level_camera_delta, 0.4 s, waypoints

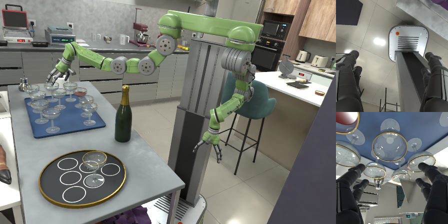R -657 536 1454, -47 87 14, -29 0 -96, 106, tips 19 -61 147, 18 60 147, -18 60 147, -18 -60 147. L 333 738 1095, 0 100 0, -87 0 49, 126, tips 18 74 147, 18 -74 147, -18 -74 147, -18 74 147. Base. Camera 744, 6 42 91, 99 -14 0

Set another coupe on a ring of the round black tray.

R501563503500500500501t500500500i500500500m500500500r500500500 L500500500500500500500 B500500500
